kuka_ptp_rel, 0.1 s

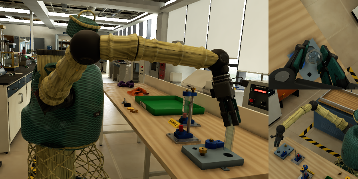R joints 125 25 60 78 108 72 51, 927 -117 987, 34 -3 -94, -9 -100 0, 31. Torso joints 418. Base. Camera 980 -999 1216, -47 87 -16, 87 48 5

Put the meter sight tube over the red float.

PTP_REL {A1 1.02, A2 1.39, A3 0.50, A4 2.53, A5 0.17, A6 0.05, A7 -1.33}
GRIP(0.0)
